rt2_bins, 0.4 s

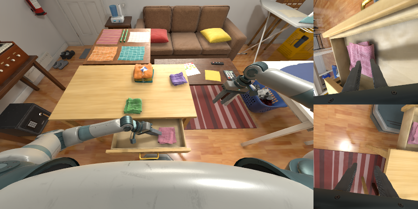R 517 -415 863, -1 18 -98, -1 98 18, 51. L 347 -10 705, 0 -69 -72, 0 72 -69, 26. Base. Head 0 57. Camera 124 -1 1444, 54 0 -84, 0 -100 0

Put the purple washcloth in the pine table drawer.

0 128 128 128 128 128 128 154 128 133 132 128 128 128 202 128 128 128 128 128
